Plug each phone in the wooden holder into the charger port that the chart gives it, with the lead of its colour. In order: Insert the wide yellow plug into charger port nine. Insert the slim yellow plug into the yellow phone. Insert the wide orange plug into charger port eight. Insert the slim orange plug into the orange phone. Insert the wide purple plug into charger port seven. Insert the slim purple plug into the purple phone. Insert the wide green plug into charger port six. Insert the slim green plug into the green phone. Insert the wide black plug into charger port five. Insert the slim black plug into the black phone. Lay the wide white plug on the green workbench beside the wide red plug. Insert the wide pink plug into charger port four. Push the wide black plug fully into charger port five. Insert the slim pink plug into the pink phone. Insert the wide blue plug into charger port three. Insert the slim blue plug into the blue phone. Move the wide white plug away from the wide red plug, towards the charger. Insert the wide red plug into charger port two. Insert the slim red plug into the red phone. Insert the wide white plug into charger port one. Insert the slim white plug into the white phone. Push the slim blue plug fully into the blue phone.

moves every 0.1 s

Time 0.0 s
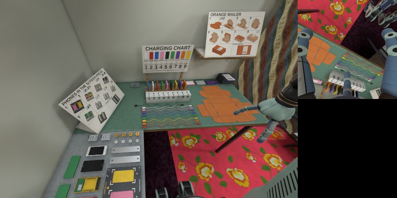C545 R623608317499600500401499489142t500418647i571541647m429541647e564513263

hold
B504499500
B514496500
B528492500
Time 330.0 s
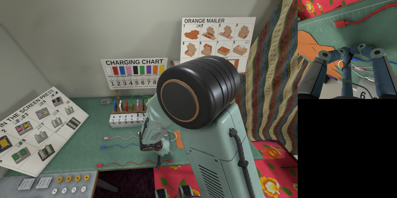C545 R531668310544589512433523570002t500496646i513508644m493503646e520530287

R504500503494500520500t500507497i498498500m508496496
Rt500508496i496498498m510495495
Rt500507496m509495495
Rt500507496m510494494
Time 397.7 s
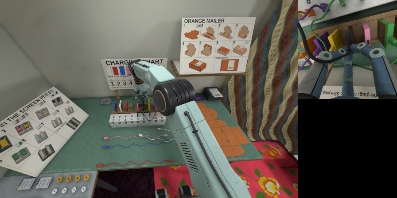C545 R492637387514599496426513566000t500497646i514507645m499503646e520559313

Rt500518489m521485482
Rt500517489m520486483
R500500500t500516490i481491489m518487484
R500499501t500515491i482492490m517487486
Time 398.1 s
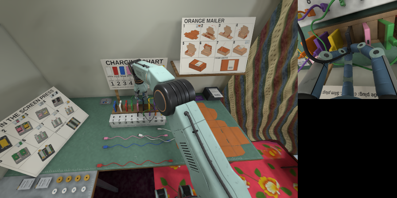C545 R492636387514599496426513566000t500497646i515506645m500503646e520559313

R500499501t500512493i485494493m514489489
Rt500509495i488496495m509491493
hold
hold
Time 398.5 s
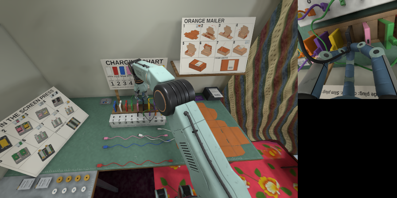C545 R492636388514599496426513566002t500496646i516505646m504506645e520559313

R500499502500500503500
R501499503500500506500t500511494i487496494m506488493
R502500502
R500502501i486496494
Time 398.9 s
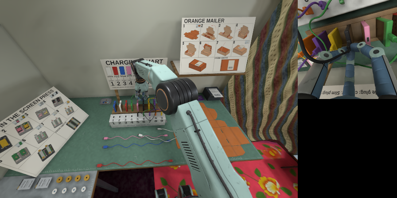C545 R492636388509600496425509566003t500496647i516505646m504506644e521558313

R499503500m507488493
R500503500t500512493i486496493
R500504500t500513492i484495492m508487491
R500505500i484494492m509486491
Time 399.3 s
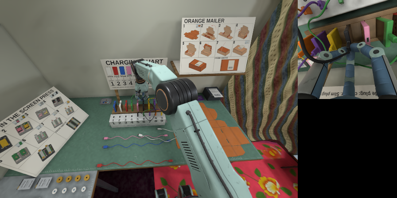C545 R492637389509600496425509566002t500496646i516505645m505506644e521558313

Rt500513492
hold
hold
R501504499500503501500i484495492
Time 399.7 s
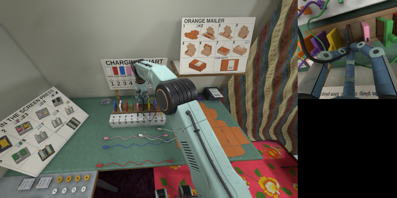C545 R492637389508600496425509566002t500497646i516505645m505506644e521558313

R501504499499504502500
R501505500499498502500
R500506500500493501500
R500505499502496500500
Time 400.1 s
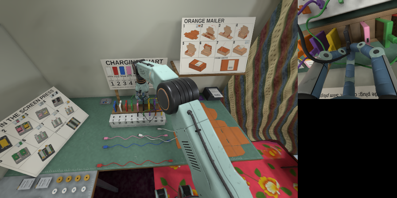C545 R492637389506600496423507564002t500497646i515505645m505506644e522558313

R500506499502502500500
R500506499500505498500
R500507500498504497500
R500508500497500499500
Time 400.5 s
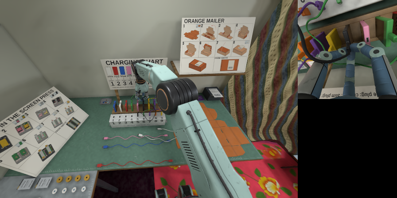C545 R492638389507600496427508567002t500497646i515505645m505506644e522558313

R501508500497497501500
R501508499499498501500
R501508498501500501500
R500507498501500500500
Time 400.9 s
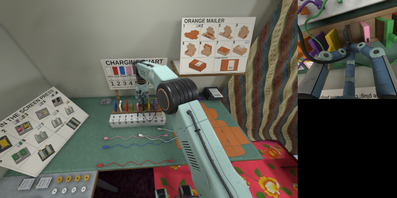C545 R492638389505600495425507566002t500497646i514506644m506506644e522558314

hold
hold
hold
R501504498503500501500
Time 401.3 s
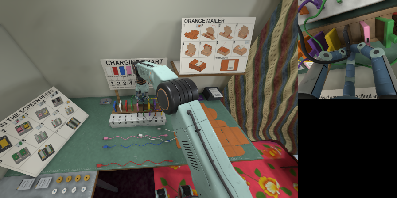C545 R492639389505600496425507566001t500497646i514506644m506506644e522558314

R502503497506500503500
R502500496507501504500m508486491
R502500496507502504500
R501501498506499504500
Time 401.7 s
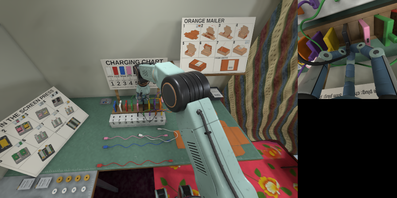C545 R492639388499600506426495567001t500497646i514505644m505506644e525550309

R501502499505495504500
R501503499503497502500
R500502499501501500500
R500502499500502500500
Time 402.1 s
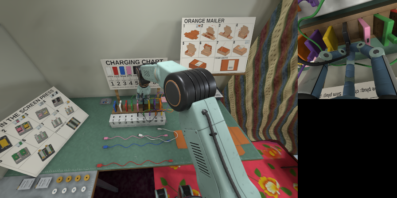C545 R492639388497599510424491565002t500497646i515505645m505506644e526546307

hold
hold
hold
R500503499500502500500
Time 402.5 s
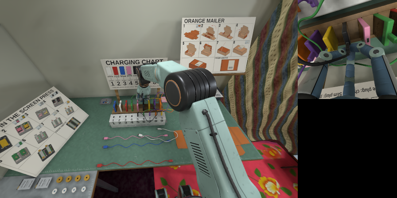C545 R493639388496599510425490566002t500497646i515505645m505506644e527546307

R500504499500503500500
R500504499500499500500
R500505499500495500500
hold
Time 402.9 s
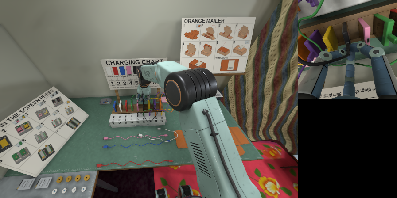C545 R493639388496599511424490564001t500498645i515505645m505507644e527546307

R500505499500501499500
hold
R500505499499501500500
hold
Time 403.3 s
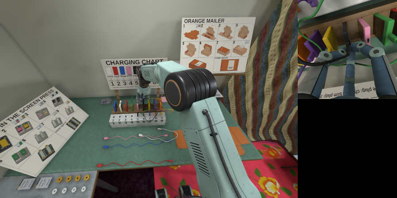C545 R493639388496599511425490565002t500498645i515505645m505507644e527546307

hold
R499503499
R499502499
R500502499
hold
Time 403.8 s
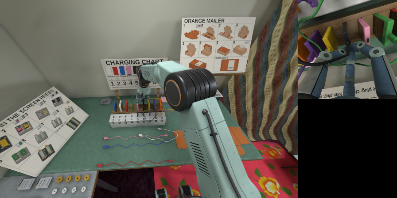C545 R493639388496599510425490565002t500498645i515505645m505507644e527546307

hold
Rt500497500i503506502m493496501
Rt500495500i504507502
Rt500495500m493496501
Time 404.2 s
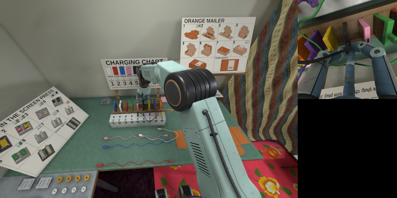C545 R493639388496599510425490565005t500495645i518508646m503506644e527546307

Rt500493501m493496500
hold
Rm493498502
Rm493501502
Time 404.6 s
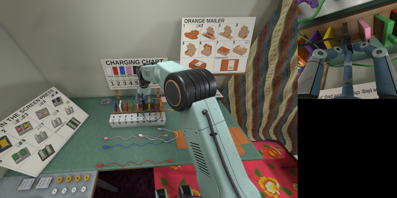C545 R493640388496599510425491565009t500488646i519511647m498503644e527546307

Rm494502502
Rm494502502
Rm494503502
Rm494503502
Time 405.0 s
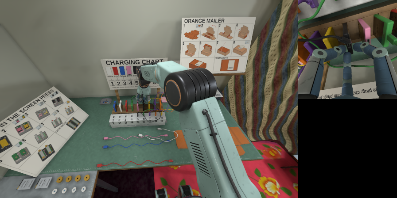C545 R493640388496599510425491565013t500488646i519511647m492505646e527546307

Rm493503502
Rm493504503
hold
Rm496502502
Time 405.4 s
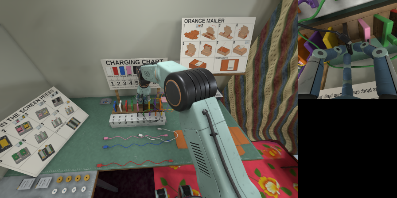C545 R493639388496599510425490565016t500488646i519511647m488507647e527546307

Rm498501502
Rm501500501
Rm503499500
Rm504498499
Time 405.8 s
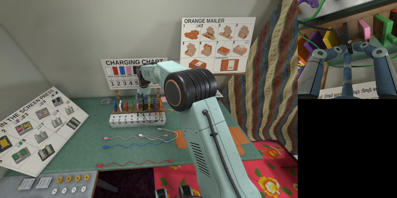C545 R493639388496599510425490565015t500488646i519511647m490506647e527546307

Rm503498499
R500500500m502497499
R500495500m500498499
R500488500m498499499
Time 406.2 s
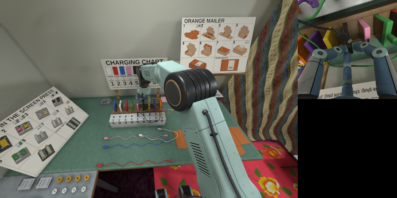C545 R493639388496599510425491565013t500488646i519511647m492504646e527546307

R500482500501504501500m498501500
R500481499502509503500m498502501
R501485495504521507500
R502490490507534512500
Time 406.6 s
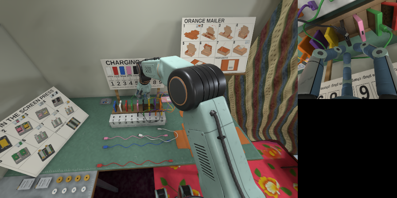C545 R493631387493599515438484577014t500488646i519511647m490505646e529540302

R503496486507539516500
R504500484506540519500
R504503484504540521500
R504504484503538522500
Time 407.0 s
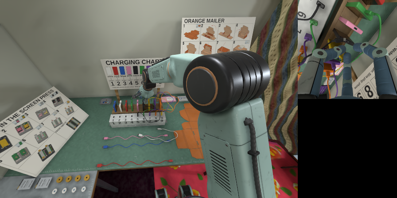C545 R494631382483594530490468594014t500488646i519511647m490505647e534529292

R504504486502532520500
R503503488501527517500
R502503492500520513500
R501502494500513510500
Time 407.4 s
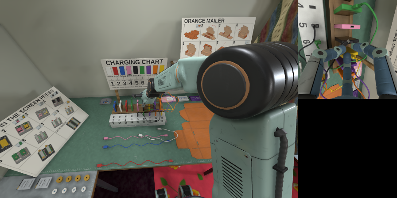C545 R495632377474586543545471585014t500488646i519511647m490505647e537524286

R501501497500507505500
R500500499
hold
hold
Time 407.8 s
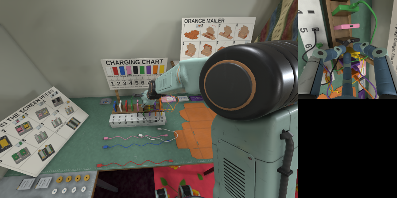C545 R495632376473585545551473582014t500488646i519511647m490505647e538524285

hold
hold
Rt500498500i504502500m498501500
hold
Rt500499500
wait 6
Rt500498500m498501500
hold
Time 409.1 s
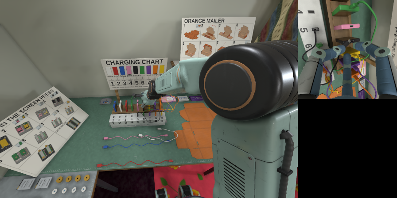C545 R495632376473585545551473582020t500486646i523514647m488507647e538524285

hold
hold
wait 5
R501508499500499501500
R502515497500498501500
